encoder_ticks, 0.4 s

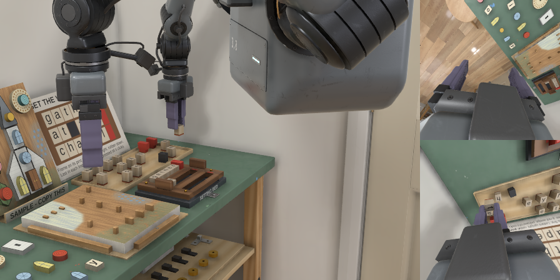R joints 0 114 -80 89 -10 25 -45, 92 -747 93, 0 0 -100, 71 71 0, 19. L joints 138 -7 -122 119 -35 26 -146, 317 -46 268, 0 0 -100, 0 -100 0, 94. Torso joints 592. Base. Camera 319 927 587, -18 -94 -31, -98 19 0
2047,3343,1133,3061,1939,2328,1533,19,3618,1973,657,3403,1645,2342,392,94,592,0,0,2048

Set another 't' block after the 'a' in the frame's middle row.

2147,3402,1122,3295,1859,2165,1933,0,3618,1973,657,3403,1645,2342,392,94,592,0,0,2048
